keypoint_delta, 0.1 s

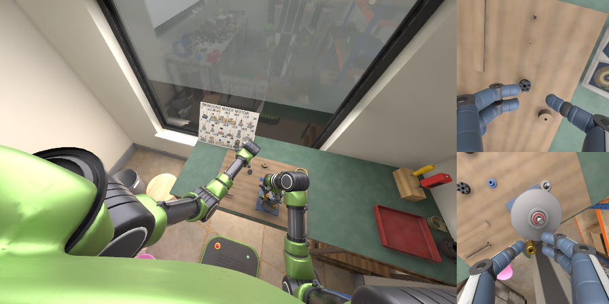R 202 738 254, 8 99 -7, 74 -11 -66, 26, tips 0 -21 145, 12 21 146, -12 22 146. L 121 838 505, 0 100 -3, 17 3 98, 35, tips 0 27 130, 12 -26 131, -12 -26 131. Base. Camera 947, 0 82 57, 100 0 0

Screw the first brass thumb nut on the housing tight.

R487503493502499491508500526t500503500i500497500m500497500 L500500500499500495501500504t500500500i500500500m500500500 B500500500
